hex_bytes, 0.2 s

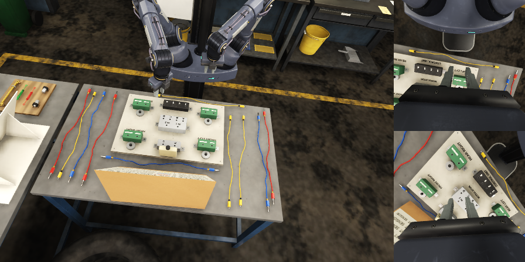R -93 872 817, -10 99 9, 66 0 75, 28. L 157 864 993, -1 97 26, 100 0 2, 28. Base. Camera 1108, 9 82 57, 99 -10 0

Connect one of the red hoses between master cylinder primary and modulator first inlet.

7A479684C85085365ABE38107BB8557FA86B821BDB800800800
